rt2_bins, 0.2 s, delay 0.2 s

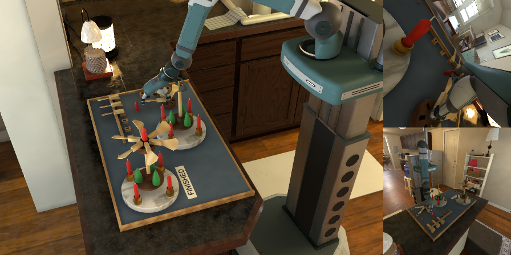R 520 -349 960, -11 -28 -95, 97 -24 -4, 58, tips 14 -4 124, 15 92 126, 7 45 62. Base. Camera 955 994 2008, -31 -70 -65, -91 41 -1

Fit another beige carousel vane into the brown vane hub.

0 128 129 131 131 131 128 95 128 128 128 128 128 128 128 128 128 128 128 128
